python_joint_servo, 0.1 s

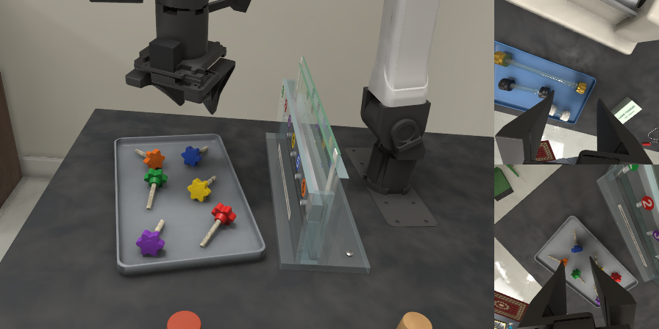R joints 3 7 103 72 95 -61, 338 -340 103, -2 -9 -100, -90 44 -3, 44. L joints 1 28 73 82 91 4, 398 294 108, -6 1 -100, -7 100 1, 75. Camera 360 215 357, -15 -83 -53, -99 12 9
right.servo_j([0.051, 0.118, 1.790, 1.254, 1.664, -1.057])
right.gripper.move(0.044)
left.servo_j([0.011, 0.493, 1.270, 1.439, 1.581, 0.078])
left.gripper.move(0.075)

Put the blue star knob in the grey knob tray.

finish()
